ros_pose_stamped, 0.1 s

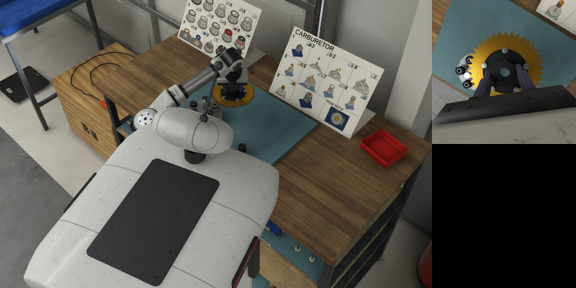R 785 188 189, 33 15 -93, 41 -91 0, 49. Base. Camera -473 -418 1447, 58 32 -75, 44 -90 -4
pose: {position: {x: 0.7845, y: 0.1881, z: 0.1889}, orientation: {x: -0.961, y: -0.206, z: -0.178, w: 0.038}}
gripper: {position: 0.0490}
base: {forward: 0.0000, left: 0.0000, turn_left: 0.000}

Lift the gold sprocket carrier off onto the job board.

pose: {position: {x: 0.8022, y: 0.1410, z: 0.1794}, orientation: {x: -0.967, y: -0.178, z: -0.180, w: 0.032}}
gripper: {position: 0.0390}
base: {forward: -0.0001, left: 0.0002, turn_left: 0.000}
